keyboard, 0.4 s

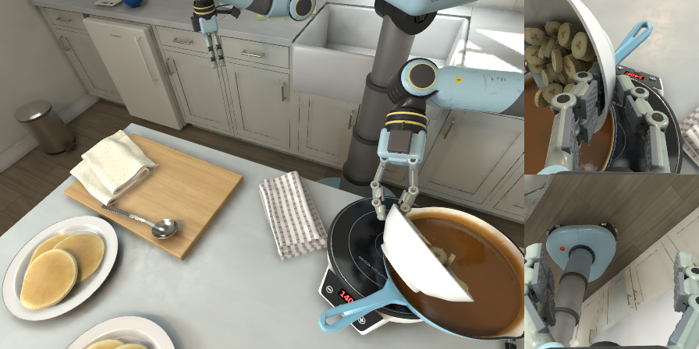R -196 494 957, 0 100 0, -31 0 95, 104. L 181 440 274, -23 60 -77, -88 21 43, 8. Camera 680, -6 75 65, 100 7 0

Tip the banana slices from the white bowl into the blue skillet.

L> d14 r7 s7 k4 q6 j9 x8
